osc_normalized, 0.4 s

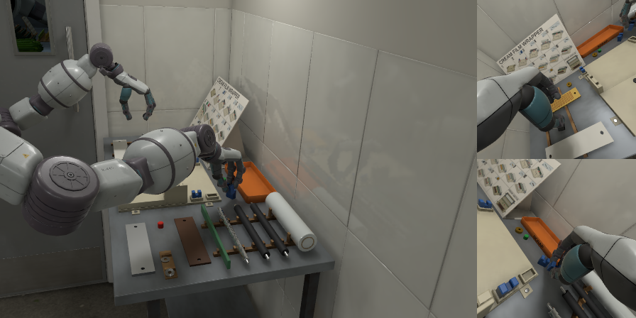R 870 30 871, 18 10 -98, 84 50 21, 10, tips 21 42 153, 33 72 154, 8 72 153. L 623 473 972, 0 0 -100, -100 -1 0, 41, tips 21 -28 153, 33 -89 154, 9 -89 154. Base. Camera 523 -1140 1476, 28 88 -39, 96 -28 5

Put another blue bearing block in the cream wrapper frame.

[-0.075, 0.043, 0.005, -0.001, 0.000, 0.441, 1.00, 0.000, 0.000, 0.000, 0.000, 0.000, 0.000, 0.000, 0.000, 0.000, 0.000, 0.000, 0.000, 0.000, 0.000, 0.000, 0.32, 0.000, 0.000, 0.000, 0.000, 0.000, 0.000, 0.000, 0.000, 0.000, 0.000, 0.000, 0.000]
